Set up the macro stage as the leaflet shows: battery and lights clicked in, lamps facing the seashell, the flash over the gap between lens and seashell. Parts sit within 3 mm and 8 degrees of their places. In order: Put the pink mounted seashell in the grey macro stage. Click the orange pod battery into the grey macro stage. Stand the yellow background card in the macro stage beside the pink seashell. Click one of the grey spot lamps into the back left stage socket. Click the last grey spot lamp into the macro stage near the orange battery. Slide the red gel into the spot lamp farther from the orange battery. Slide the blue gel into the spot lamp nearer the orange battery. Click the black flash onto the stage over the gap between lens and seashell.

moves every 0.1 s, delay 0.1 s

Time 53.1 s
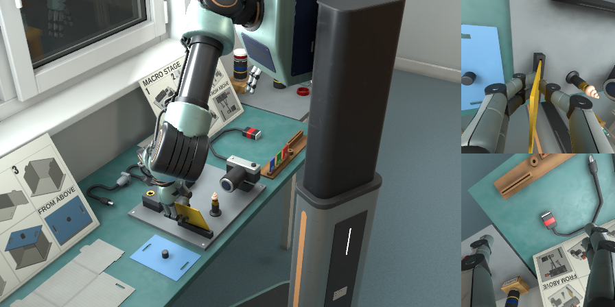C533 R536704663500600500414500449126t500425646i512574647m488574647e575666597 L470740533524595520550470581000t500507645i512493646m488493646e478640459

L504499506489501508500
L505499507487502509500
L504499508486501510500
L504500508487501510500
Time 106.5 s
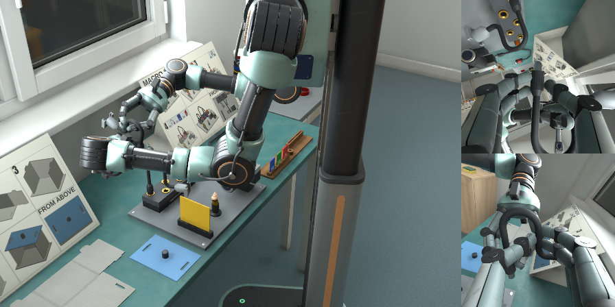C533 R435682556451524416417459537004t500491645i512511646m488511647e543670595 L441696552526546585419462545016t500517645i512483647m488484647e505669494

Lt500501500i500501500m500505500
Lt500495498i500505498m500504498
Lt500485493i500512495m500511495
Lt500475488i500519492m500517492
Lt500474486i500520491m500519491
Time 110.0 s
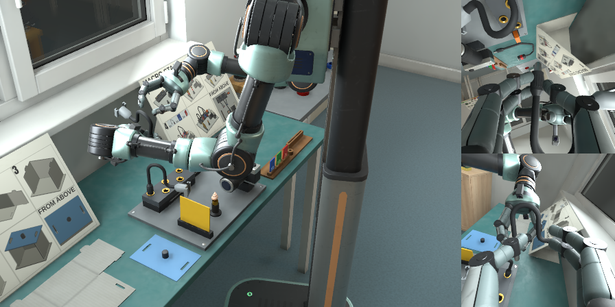C533 R448679581443525421420459544030t500476646i512523646m488523647e558670614 L448696569534546582423463552010t500514645i512486646m488487646e506669503

L502499500 B478468441
B476466436
B474463430
B472460425
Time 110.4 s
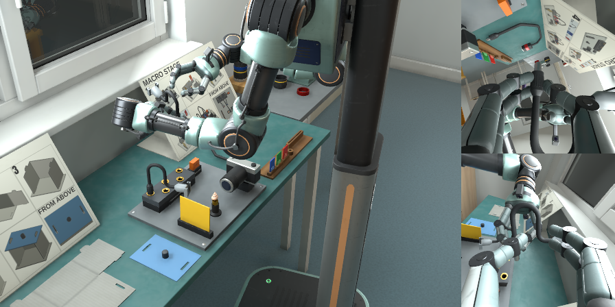C533 R469679611430524433430459558030t500476646i512523646m488523647e581670623 L466697599548546575434463565010t500514645i512486646m488487646e511669522

B471458424
B470457421
B469456418
B469457418
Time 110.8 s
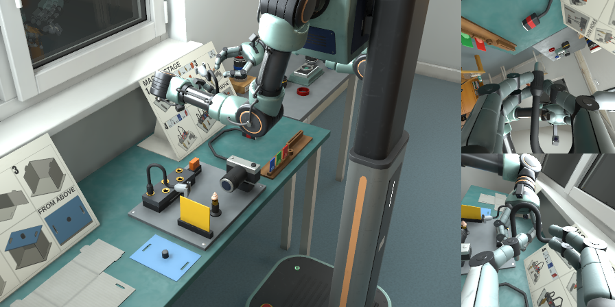C533 R503679644416524451445459573030t500476646i512523646m488523647e614670629 L497697633564546561452463579010t500514645i512486646m488487646e522669547

R501499498500500500500 B469457420
B469457420
B471459424
B472461426
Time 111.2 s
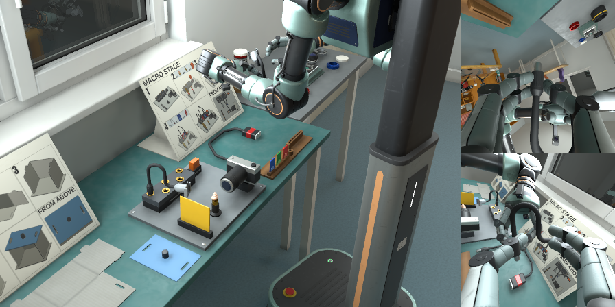C533 R545679668407524472464459584030t500476646i512523646m488523647e649670626 L536696658577546544472463588010t500514645i512486646m488487646e540669569

B475464432
B477467438
B480470445
R498499498 B482473452
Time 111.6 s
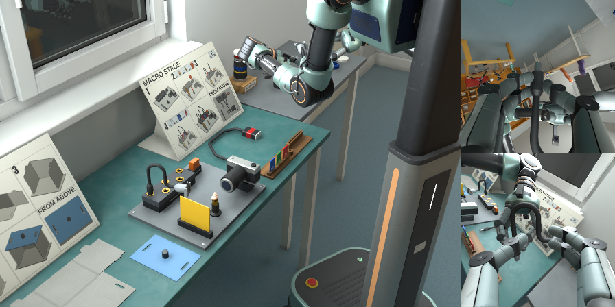C533 R583679680403524491482459590030t500476646i512523646m488523647e677670618 L573696672584546528490463592010t500514645i512486646m488487646e559669584

B485478460
B488482467
B493488477
B496493486
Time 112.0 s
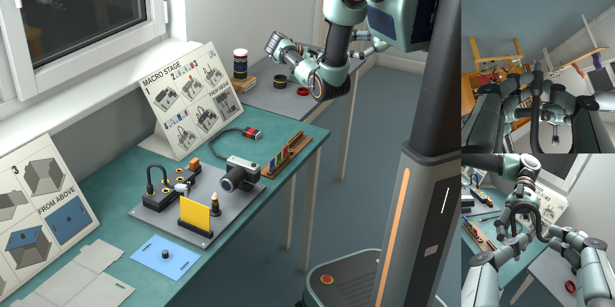C533 R606679683403524503492459591030t500476646i512523646m488523647e694670610 L595696676587547518501463593010t500514645i512486646m488487646e572668592

hold
hold
hold
hold
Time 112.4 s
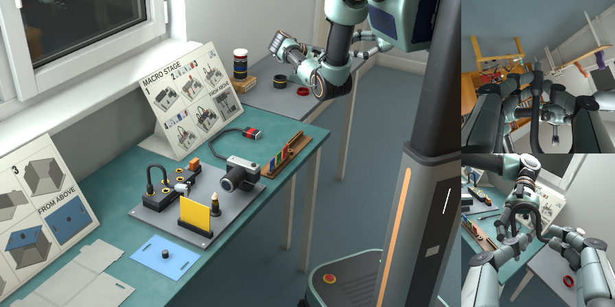C533 R608679683403524504494459591030t500476646i512523646m488523647e696670608 L597697677587546517502463593010t500514645i512486646m488487646e575668593

hold
hold
hold
hold
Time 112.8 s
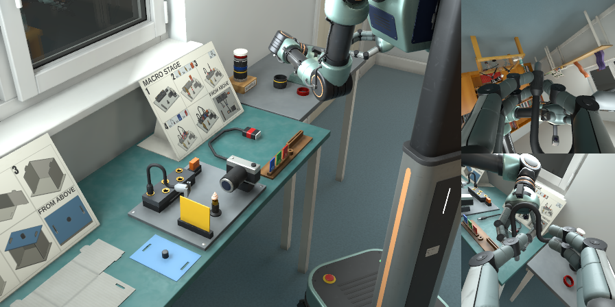C533 R608679683403524504494459591030t500476646i512523646m488523647e696670608 L597696677587546517502463593010t500514645i512486646m488487646e575669593

L497500497501501501500
L485505490504505505500
L471511481508509510500
L461514475511512513500
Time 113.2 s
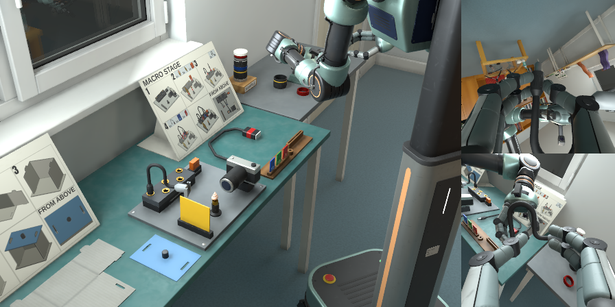C533 R608679683403524504494459591030t500476646i512523646m488523647e696670608 L593698674585550514509459591010t500514645i512486646m488487646e573669592

L457515471511514514500
L456514471511515515500
L457514472511515514500
L457514472510516514500
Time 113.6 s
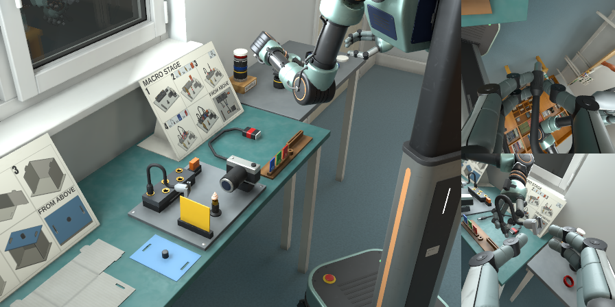C533 R608679683403524504494459591030t500476646i512523646m488523647e696670608 L573705662575565507536449578010t500514645i512486646m488487646e562669586

L457513471509517514500
L457512471508517514500
L456513471507518513500
L457513471506519513500
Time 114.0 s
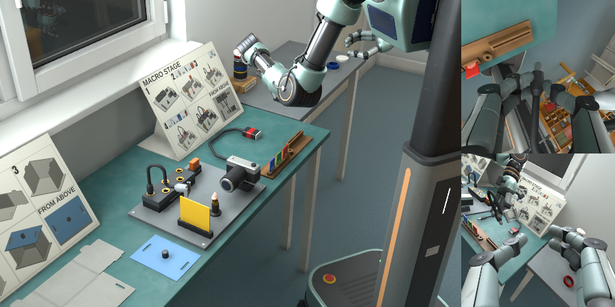C533 R608679683403524504494459591030t500476646i512523646m488523647e696670608 L554712650561579500564450558010t500514645i512486646m488487646e551667578

L457511471505519513500
L457510470504520513500
L458508471503521513500
L457507470501522513500
